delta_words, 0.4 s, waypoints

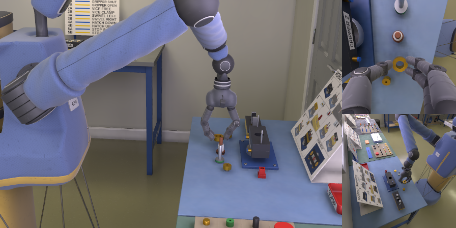R 183 635 1533, -1 100 -2, -99 -1 10, 30, tips 0 -26 176, 15 26 178, -15 26 178. Base. Camera 680, 0 34 94, 100 -1 0

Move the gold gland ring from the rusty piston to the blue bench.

R down 20 tipnear 1 close 15t500510497i500492498m500493498
